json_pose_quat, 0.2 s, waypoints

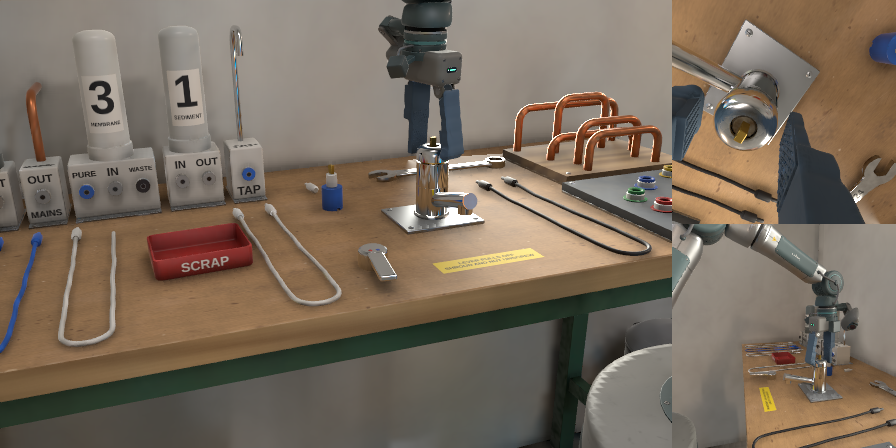R 563 171 113, 4 2 -100, 92 39 5, 62. Camera -399 479 360, 92 -16 -35, -19 -98 -3
{"arm": {"position": [0.563, 0.171, 0.113], "rotation": [0.011, 0.550, 0.835, 0.020], "gripper": 0.062}}

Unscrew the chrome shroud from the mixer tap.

{"arm": {"position": [0.560, 0.167, 0.112], "rotation": [0.013, 0.608, 0.794, 0.017], "gripper": 0.022}}
